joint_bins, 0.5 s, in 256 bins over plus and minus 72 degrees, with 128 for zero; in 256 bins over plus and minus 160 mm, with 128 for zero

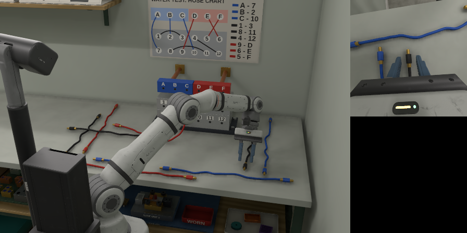R joints 34 52 58 -19 97 146, 524 -392 888, -53 -3 -85, -5 100 0, 36. Torso joints 377. Base. Camera -847 -581 1739, 85 30 -44, 33 -94 -1

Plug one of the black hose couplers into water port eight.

128 129 130 128 125 129 75 128 128 128 128
